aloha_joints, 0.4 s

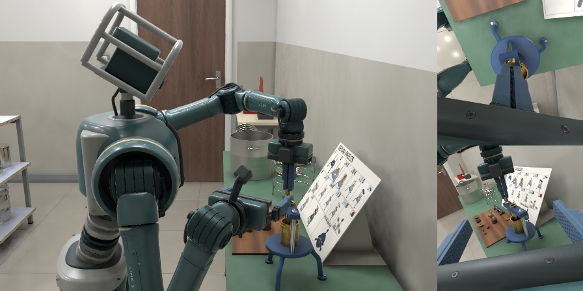R joints 2 22 57 139 -67 93 -21, 301 -279 324, 60 79 -7, 80 -61 -3, 110. L joints 108 9 -95 83 -72 91 125, 450 -22 247, 0 0 -100, 79 -61 0, 3. Torso joints 361. Base. Camera 88 -1098 655, 15 96 -26, 99 -15 0
[1.891, 0.159, -1.651, 1.443, -1.252, 1.589, 2.190, 0.02, 0.042, 0.386, 0.997, 2.434, -1.177, 1.620, -0.362, 1.00, 0.361, 0.000, 0.000, 0.000]

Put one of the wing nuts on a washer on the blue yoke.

[1.884, 0.164, -1.655, 1.448, -1.258, 1.581, 2.189, 0.00, 0.042, 0.386, 0.995, 2.433, -1.178, 1.620, -0.363, 1.00, 0.361, 0.000, 0.000, 0.000]
